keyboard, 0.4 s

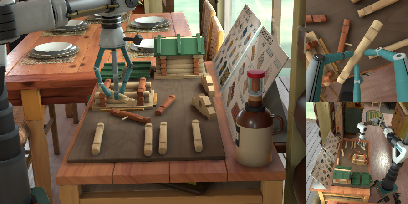R -133 508 1445, -1 100 0, -79 -1 -61, 31, tips 0 -15 201, 21 13 199, -22 13 200. Base. Camera 620, -2 35 94, 100 4 0

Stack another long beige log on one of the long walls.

> d2 w64 q17 x15
